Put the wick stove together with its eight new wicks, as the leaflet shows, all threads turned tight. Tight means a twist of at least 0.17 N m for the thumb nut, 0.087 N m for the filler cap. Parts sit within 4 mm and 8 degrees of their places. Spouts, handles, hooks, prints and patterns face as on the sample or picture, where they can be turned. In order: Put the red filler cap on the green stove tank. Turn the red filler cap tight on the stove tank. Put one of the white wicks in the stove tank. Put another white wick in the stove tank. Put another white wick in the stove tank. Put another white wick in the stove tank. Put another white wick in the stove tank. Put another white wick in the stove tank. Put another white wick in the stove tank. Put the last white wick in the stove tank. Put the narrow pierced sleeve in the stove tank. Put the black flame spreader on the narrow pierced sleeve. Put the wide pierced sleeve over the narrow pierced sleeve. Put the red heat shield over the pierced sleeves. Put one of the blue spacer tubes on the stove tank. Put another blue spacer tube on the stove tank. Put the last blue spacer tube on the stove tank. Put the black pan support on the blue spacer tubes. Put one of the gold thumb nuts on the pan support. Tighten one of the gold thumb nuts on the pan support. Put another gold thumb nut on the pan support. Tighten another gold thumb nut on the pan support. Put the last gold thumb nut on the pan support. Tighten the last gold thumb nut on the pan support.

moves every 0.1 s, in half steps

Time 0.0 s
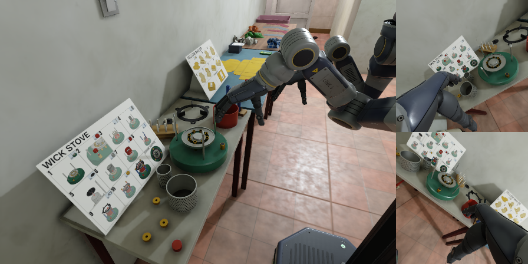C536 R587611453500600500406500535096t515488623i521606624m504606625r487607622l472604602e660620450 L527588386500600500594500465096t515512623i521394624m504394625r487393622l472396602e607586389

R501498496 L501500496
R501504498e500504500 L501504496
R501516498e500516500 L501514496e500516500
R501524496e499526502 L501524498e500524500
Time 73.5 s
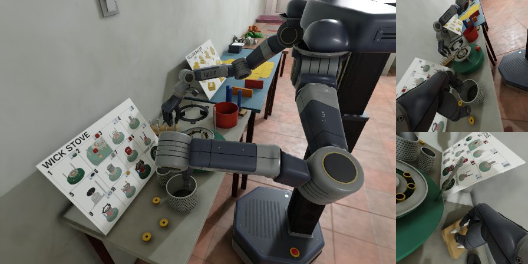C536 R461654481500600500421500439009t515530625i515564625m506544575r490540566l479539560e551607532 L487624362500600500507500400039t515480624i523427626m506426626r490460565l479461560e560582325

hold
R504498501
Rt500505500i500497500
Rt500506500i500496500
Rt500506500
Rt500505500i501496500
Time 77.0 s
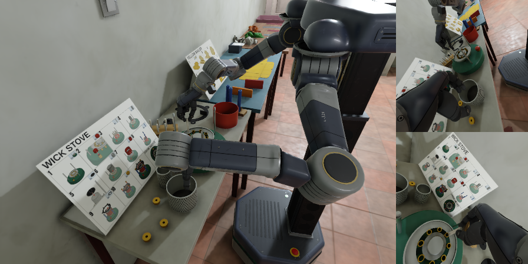C536 R483628449497600500401497486000t516539624i516558625m507545563r490542556l478541551e541603522 L487624362500600500507500400039t515480624i523427626m506426626r490460565l479461560e560582325

R504510501497502501500
R504522501496502500500
R504522501
R503518503
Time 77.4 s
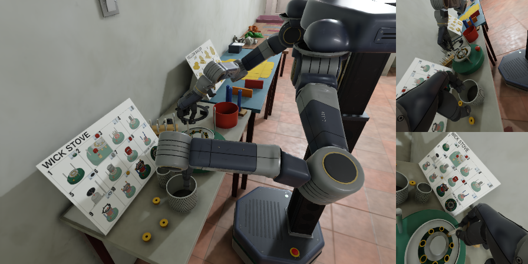C536 R483632449497600498401497487000t516539624i516558625m507545563r490542556l478541551e543605522 L487623362500600500507500400039t515480624i523427626m506426626r490460565l479461560e560582325

R503510503
hold
hold
R502512501
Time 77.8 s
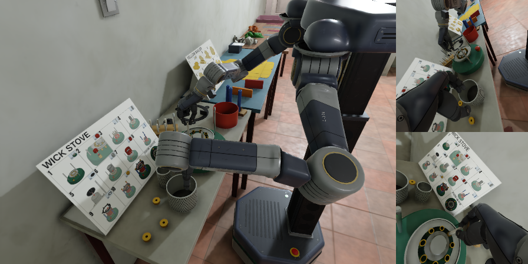C536 R483633449497600498401497487000t516539624i516558625m507545563r490542556l478541551e544606522 L487623362500600500507500400039t515480624i523427626m506426626r490460565l479461560e560582325

R502524501
R504530501
R504530501
R502532501
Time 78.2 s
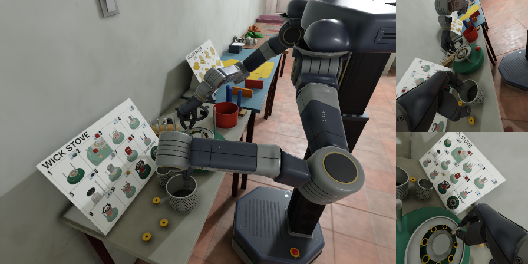C536 R483638449497600498401497487000t516539624i516558625m507545563r490542556l478541551e546608522 L487623362500600500507500400039t515480624i523427626m506426626r490460565l479461560e560582325

R501532503
R503530503e509506504
R504528501e507504503
R502520501
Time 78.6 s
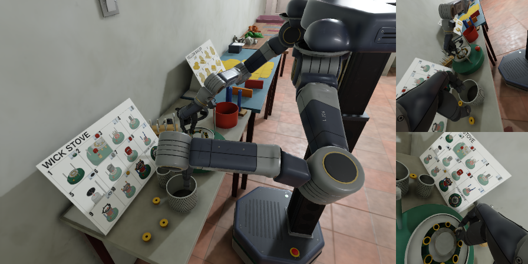C536 R483644449497600498401497487000t515539624i516557625m507545563r490542556l478541551e548610522 L487623362500600500507500400039t515480624i523427626m506426626r490460565l479461560e560582325

hold
hold
hold
R501504503t500505498i501495498
R503498503t500501500i500500501
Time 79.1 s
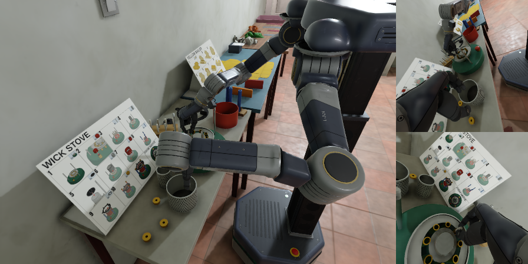C536 R483644449497600498401497487000t515539624i516558625m507545563r490542556l478541551e548610522 L487623362500600500507500400039t515480624i523427626m506426626r490460565l479461560e559582325

Rt500499500i500501500
R501494503t500497500i500502500
R501478503t500496500i499503499
R502454501500498500500t500493500i499505500m500500502r500499502l500499502
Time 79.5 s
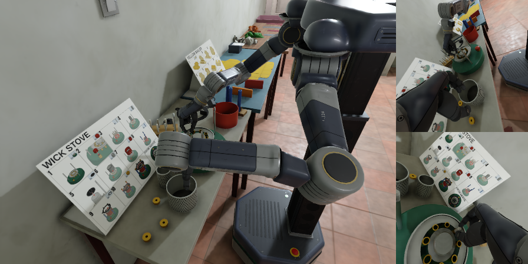C536 R483642449497600498401497487002t515535624i516560625m507545563r490542556l478541551e547609522 L487624362500600500507500400039t515480624i523427626m506426626r490460565l479461560e560582325

R501430503500492500500i500503500m500497504r500497503l500499504
R494414509500488500500i500502500m500499505r500499506l500499503e467460513
R483410521500484500500m500498505r500500504l501499505e466452521
R469416535501482498500m500500507r500499503e471452523
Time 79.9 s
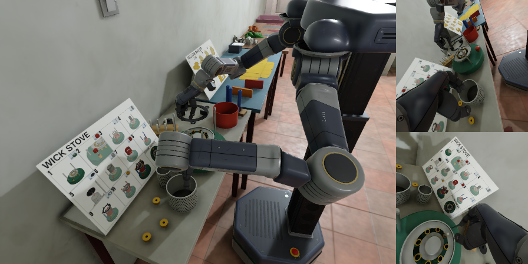C536 R481624451497600498402497479009t515530624i515564625m507543568r490540562l478540556e541601525 L487624362500600500507500400039t515480624i523427626m506426626r490460565l479461560e560582325

R453436548501480498500r500500502l501499504e483458528
R440458560500478500500r500500502l500500502e491464529
R432480568500480500500r500500502
R432498570500482500500m500501501r500500502
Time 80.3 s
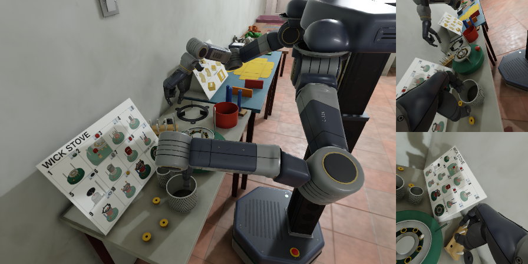C536 R468614464499600499407499463009t515530624i515564625m507543573r490540564l479539559e539593531 L487623362500600500507500400039t515480624i523427626m506426626r490460565l479461560e560582325

R435518567500480500500
R439536562502478501500
R452560550502480501500
R466578536502482501500
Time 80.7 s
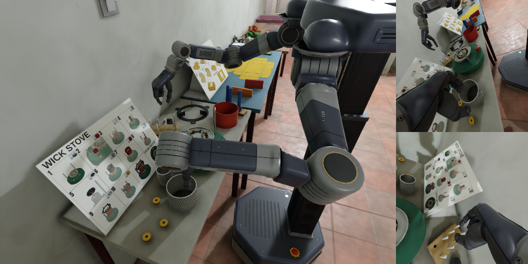C536 R454622477500600499414500449009t515530624i515564625m507544574r490540566l479539559e539593532 L487623362500600500507500400039t515480624i523427626m506426626r490460565l479461560e560582325

R483590521502484501500e508522490
R494592509502486501500e511524489
R501576503499488502500e510522487
R504552501499492502500
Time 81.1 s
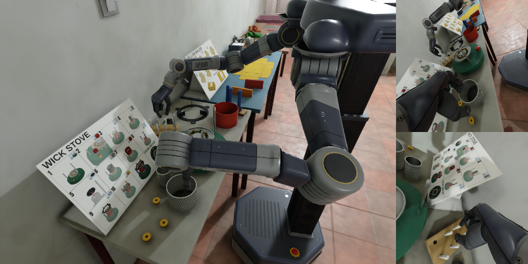C536 R451642480500600500420500440009t515530624i515564625m507544574r490540566l479539559e541598530 L487623362500600500507500400039t515480624i523427626m506426626r490460565l479461560e560582325

R504526501
hold
hold
R502498501500500500500
hold
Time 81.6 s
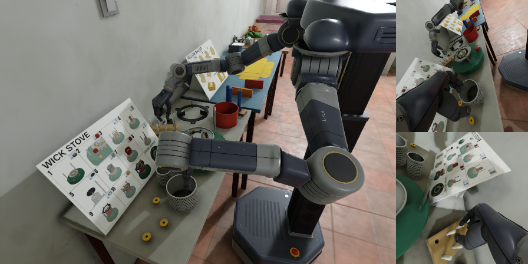C536 R451645480500600500421500439009t515530624i515564625m507544574r490540566l479539559e542599529 L487624362500600500507500400039t515480624i523427626m506426626r490460565l479461560e560582325

R504498501
hold
R504502501
R502518501
R502534501
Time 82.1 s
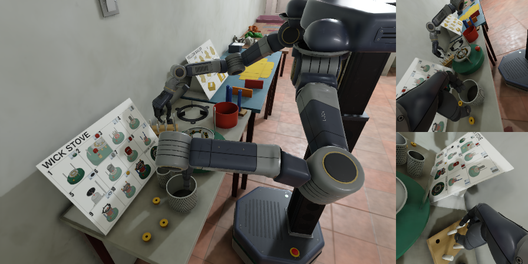C536 R451648480500600500421500439009t515530624i515564625m507544574r490540566l479539559e542599528 L487623362500600500507500400039t515480624i523427626m506426626r490460565l479461560e560582325

R502538501
R502532501
R504518501
R504504501
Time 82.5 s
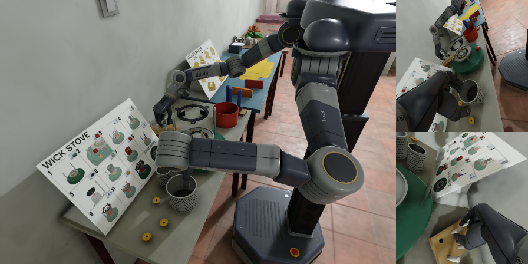C536 R451654480500600500421500439009t515530624i515564625m507544574r490540566l479539559e543602527 L487624362500600500507500400039t515480624i523427626m506426626r490460565l479461560e560582325

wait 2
Rt500505500i500496500
hold
Rt500505500i500496500
Rt499504500i500496500
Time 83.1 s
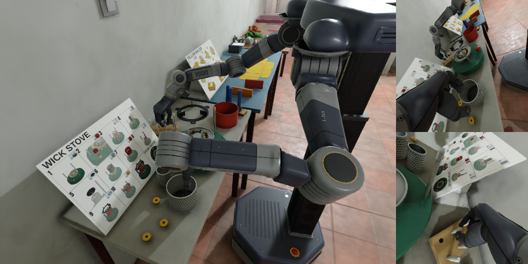C536 R451654480500600500421500439003t515534624i516561625m507544574r490540566l479539559e543602527 L487624362500600500507500400039t515480624i523427626m506426626r490460565l479461560e560582325

Rt500504500i501496500
Rt500504500i501496500
Rt500502499i500499499
Rt500505498i500495498m500500499r500501499l500500499
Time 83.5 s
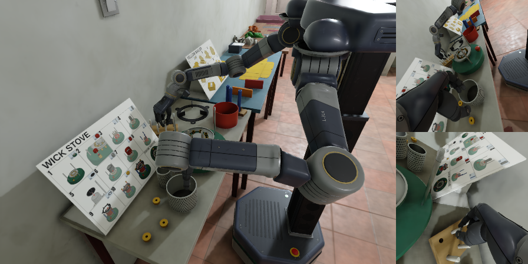C536 R451654480500600500421500439000t515537625i516558626m507544574r490540566l479539559e543602527 L487623362500600500507500400039t515480624i523427626m506426626r490460565l479461560e560582325

Rt501510496i501491496m500500497r500500497l500500497
Ri502490497l501500497
R502488501m500500497r500500497
R502468501t501509497m500500497r500500497l501501498
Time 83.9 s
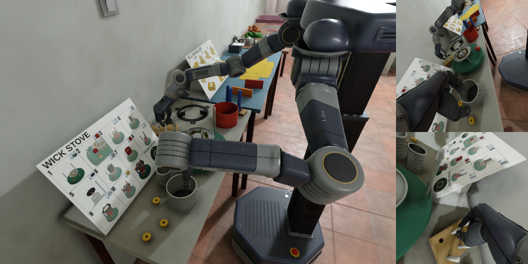C536 R451653480500600500421500439000t515538624i516557625m507544571r490540562l479539556e543601527 L487624362500600500507500400039t515480624i523427626m506426626r490460565l479461560e560582325

R504444501500502500500m500500497l501501498
R504426501500504500500m500500497r500500497l500500498
R503412503500508500500m500500497l500500498e486468518
R502402501500510500500t502509497m500500497r500501497l500500498e482462519
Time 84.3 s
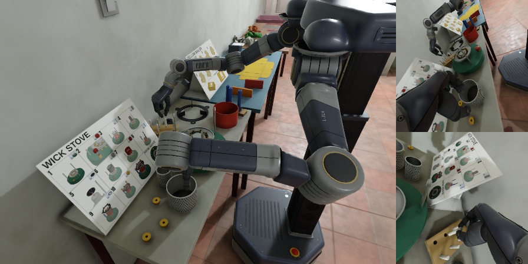C536 R451640480500600500419500441000t515538624i517557625m507544568r491540559l479540554e541597530 L487624362500600500507500400039t515480624i523427626m506426626r490460565l479461560e560582325

R504398500500512500500e481460514
R508398497498512499500m500500497l500501498e481460510
R514402486498512499500r499501499e481460505
R526408474500514500500e480464501
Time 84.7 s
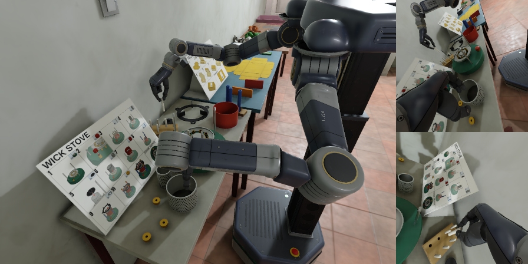C536 R453616478500600499414499450000t515538624i517557625m507544564r490541557l479541551e537588533 L487624362500600500507500400039t515480624i523427626m506426626r490460565l479461560e560582325

R538420457499516502500e483472495
R553440443499518502500m500501499r500502499l500501499e485482490
R561462434500518500500e484488481
R565482427500516500500e483496472
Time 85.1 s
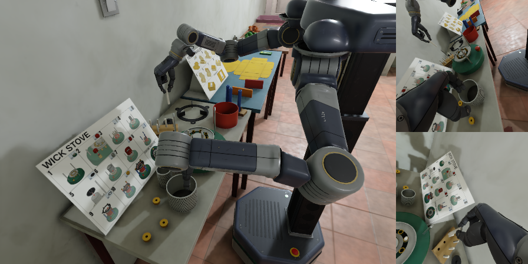C536 R461602468498600500408498460000t515538624i517557625m507545563r490543556l478542551e534584531 L487624362500600500507500400039t515480624i523427626m506426626r490460565l479461560e560582325

R566498425500516500500e485504466
R566514425498516499500e486510460
R561534432498516499500e490518460
R553554441500516500500
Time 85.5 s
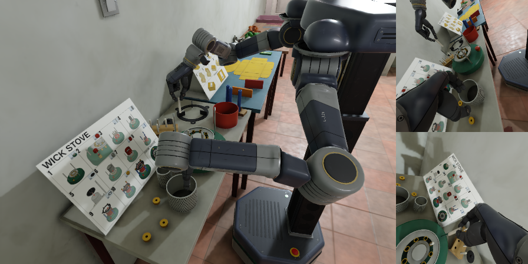C536 R477605449498600500404498473000t515538624i517557625m507545563r490543556l478542550e531586523 L487624362500600500507500400039t515480624i523427626m506426626r490460565l479461560e560582325

R542572454499516502500
R529586471499516502500
R517582485500512500500e518538488
R509564495500508500500e515526495
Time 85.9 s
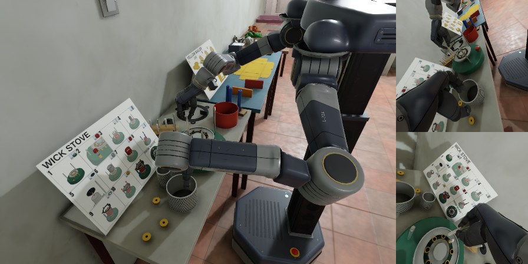C536 R483623441497600500401497485000t515538624i517557625m507545563r490543556l478542550e534595518 L487624362500600500507500400039t515480624i523427626m506426626r490460565l479461560e560582325

R504540500e512516498
hold
hold
hold
hold
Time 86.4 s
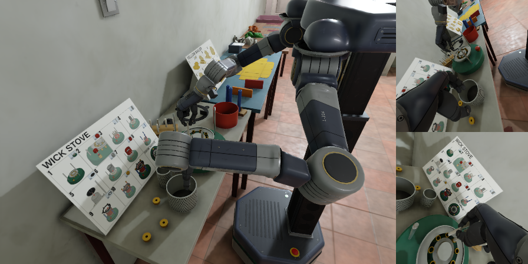C536 R483628441497600500401497486000t515538624i517557625m507545563r490543556l478542550e535598518 L487624362500600500507500400039t515480624i523427626m506426626r490460565l479461560e560582325

R503512503499502504500
R505522504498502506500
R503522503499500504500
R503518503
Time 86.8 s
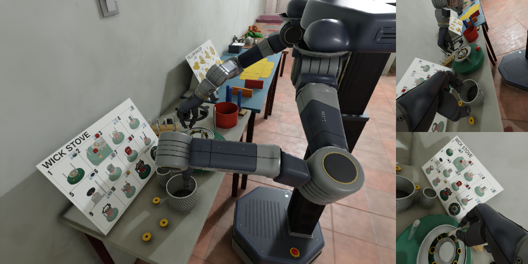C536 R483632441495600499401495487000t515538624i517557625m507545563r490543556l478542550e538600519 L487623362500600500507500400039t515480624i523427626m506426626r490460565l479461560e560582325

R502510501
R502504501
hold
Rt503509497
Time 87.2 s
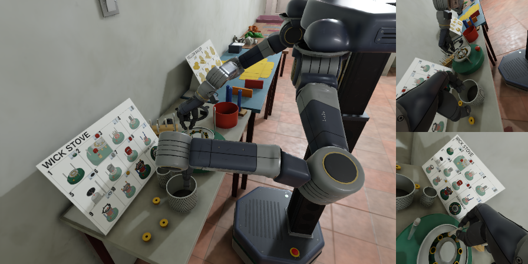C536 R483633441495600499401494487000t515538624i517557625m507545563r490543556l478542550e538601519 L487624362500600500507500400039t515480624i523427626m506426626r490460565l479461560e560582325

R504502501
R504512501
R504522501
R501528503
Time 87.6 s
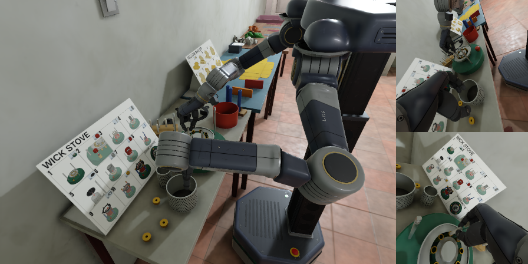C536 R484635441494600499401494487000t516538624i517557625m507545563r490543556l478542550e539602519 L487623362500600500507500400039t515480624i523427626m506426626r490460565l479461560e560582325

R501530503
R503532503e506508502
R504532501
R502530501
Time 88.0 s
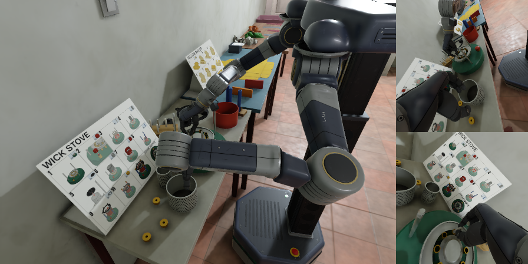C536 R484641441494600499401494487000t516538624i517557625m507545563r490543556l478542550e541604519 L487624362500600500507500400039t515480624i523427626m506426626r490460565l479461560e560582325

R501526503
R501518503
hold
hold
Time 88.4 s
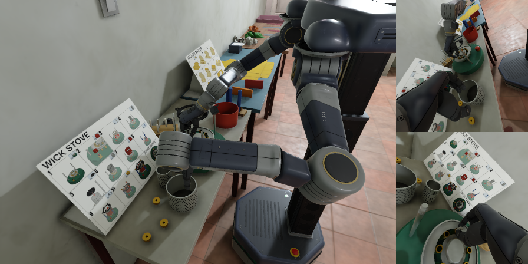C536 R483644441494600499401494487000t516538624i517557625m507545563r490543556l478542550e542605519 L487623362500600500507500400039t515480624i523427626m506426626r490460565l479461560e560582325

hold
R503504503t500504499i500495498
R503500503t500501500i500500501
R502498501t500499500i500501500
R502496501t500497500i500503500
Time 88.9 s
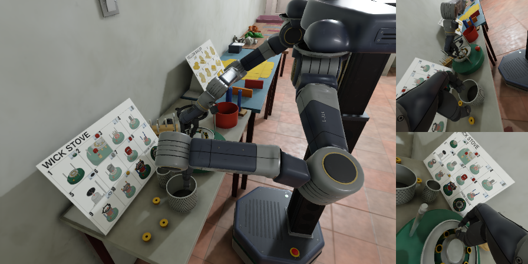C536 R483644441495600499401495487000t516537624i516559626m507545563r490543556l478542550e541605519 L487624362500600500507500400039t515480624i523427626m506426626r490460565l479461560e559582325

R503476503t501496500i500503499
R502450505500498500500i500504500
R498424510500492500500t500496500m500499503r500498502l500499502e476464512
R492408520500486500500t499497500i499502500m500499504r500499504l500499503e474454522
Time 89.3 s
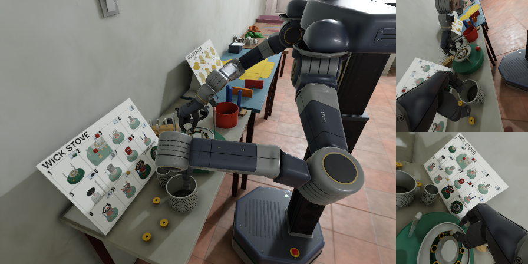C536 R483634442495600499401495484006t516533624i516563625m507545563r490543556l478542551e539601520 L487623362500600500507500400039t515480624i523427626m506426626r490460565l479461560e560582325

R482408540501484498500t499497500m499500506r500497504l501498506e484456535
R474420561501482498500i499501500m500497505r500499506l500499503e495460545
R467442579501480498500m500499506r500500504
R460462590501480498500m500500505r500500504l500500502
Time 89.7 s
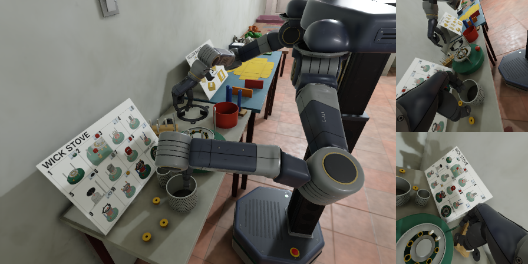C536 R477617455496600499405496470008t516530624i515564625m507542570r490541563l478540555e538592530 L487624362500600500507500400039t515480624i523427626m506426626r490460565l479461560e560582325

R458480595501482498500
R457498597501482498500r500500502
R458516595501480498500m500500501l500500502e529496540
R459532592501480498500r500500501e526500532
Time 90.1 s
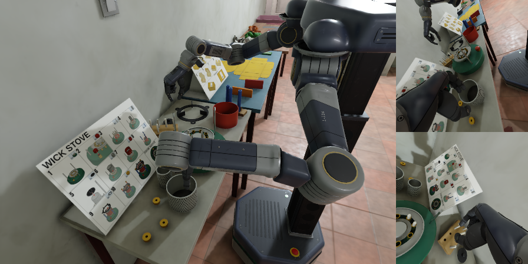C536 R468616476498600499410498457009t516530624i515564625m507543574r490541565l478540558e544591541 L487623362500600500507500400039t515480624i523427626m506426626r490460565l479461560e560582325

R465554578501480498500l501500501
R472574564500480500500l501499501
R482590545502482501500
R492596527503486499500
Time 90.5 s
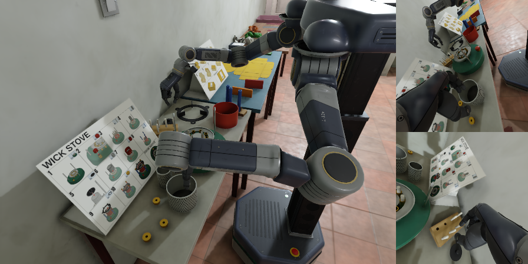C536 R461632490500600499417499444009t516530624i515564625m507543574r490540566l479539559e549596542 L487623362500600500507500400039t515480624i523427626m506426626r490460565l479461560e560582325

R497582512502488501500e508522486
R501558503500492500500e504514491
R502530501500496500500
hold
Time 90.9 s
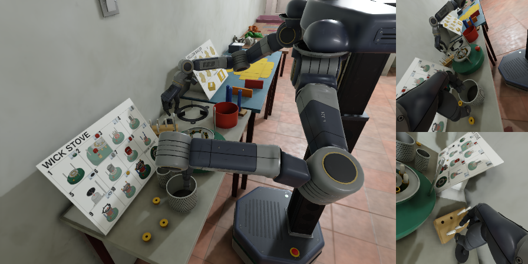C536 R460645492500600500421500439009t516530624i515564625m507543574r490540566l479539560e550600540 L487624362500600500507500400039t515480624i523427626m506426626r490460565l479461560e560583325

hold
hold
hold
R504516501
R503534499
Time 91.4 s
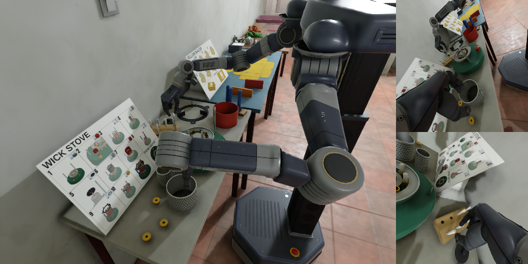C536 R460647492500600500421500439009t516530624i515564625m507543574r490540566l479539560e551600540 L487623362500600500507500400039t515480624i523427626m506426626r490460565l479461560e560582325

R503538499
R502532501
R504518501
R504506501
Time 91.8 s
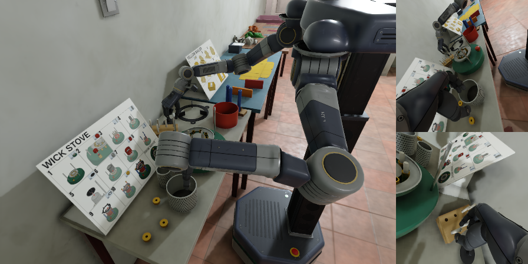C536 R460654491500600500421500439009t516530624i515564625m507543574r490540566l479539560e552603538 L487624362500600500507500400039t515480624i523427626m506426626r490460565l479461560e560582325

hold
hold
Rt499503500i500496500
Ri500495500
Rt500503500i501495500
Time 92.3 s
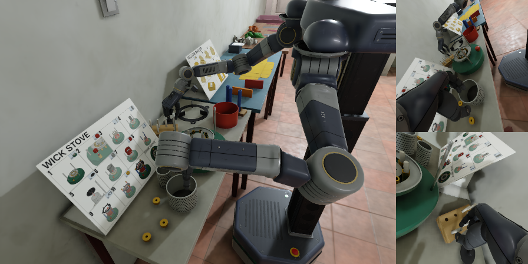C536 R460654491500600500421500439005t515532624i515561625m507543574r490540566l479539560e552603538 L487624362500600500507500400039t515480624i523427626m506426626r490460565l479461560e560582325

Rt500503500i501495500
Rt500503500i500495500
Rt500503500i500495500
Rt500501500i500497500
